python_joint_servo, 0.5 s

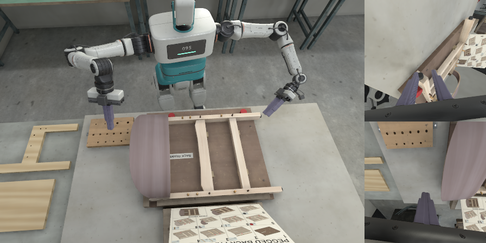R joints 126 71 -95 106 -95 96 -128, 493 -418 1132, 47 -17 -87, 34 94 0, 0. L joints 61 85 -88 76 -19 62 18, 458 423 872, 41 -75 -52, 69 -11 71, 36. Torso joints 335. Base. Camera 952 -203 1911, -47 10 -88, 22 98 0
right.servo_j([2.198, 1.244, -1.664, 1.849, -1.663, 1.683, -2.240])
right.gripper.move(0.000)
left.servo_j([1.073, 1.486, -1.538, 1.326, -0.325, 1.080, 0.322])
left.gripper.move(0.036)
torso.move(0.335)
base.move(0.000, 0.000, 0.000)

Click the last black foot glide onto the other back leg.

right.servo_j([2.186, 1.252, -1.669, 1.860, -1.671, 1.672, -2.235])
right.gripper.move(0.080)
left.servo_j([1.200, 1.588, -1.387, 1.426, -0.478, 1.191, 0.604])
left.gripper.move(0.076)
